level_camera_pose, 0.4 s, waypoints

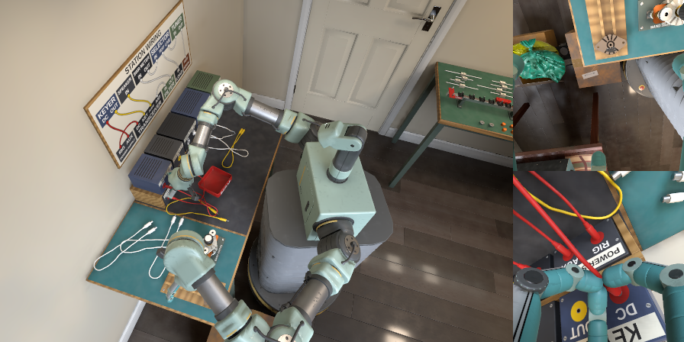R -275 1069 626, -43 89 13, -89 -40 -23, 2, tips 0 -4 132, 12 6 133, -8 4 131. L -119 880 219, 0 100 0, -6 0 100, 142, tips 0 82 147, 71 -41 147, -71 -41 147. Base. Camera 1190, 4 83 56, 100 -5 0
R431767407457589513411460477002t500500500i500500500m500500500 L470720305500600500494500600142t500500500i500500500m500500500 B500500500

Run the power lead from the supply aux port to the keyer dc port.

R430767407454587514413457477000t500506496i492496494m506498496
